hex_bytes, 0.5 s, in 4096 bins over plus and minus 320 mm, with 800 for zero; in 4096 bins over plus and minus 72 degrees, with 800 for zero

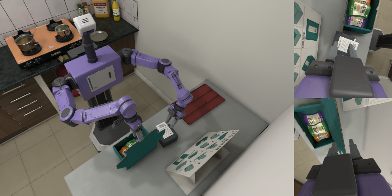R -52 883 440, 24 93 -29, 58 -38 -72, 40. L 139 1010 592, -36 87 -32, -63 2 78, 34. Base. Camera 1215, 0 78 62, 100 1 0

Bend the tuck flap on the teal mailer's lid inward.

7E37FE8048097FE80C93C8177FC811800800800A498038007FF
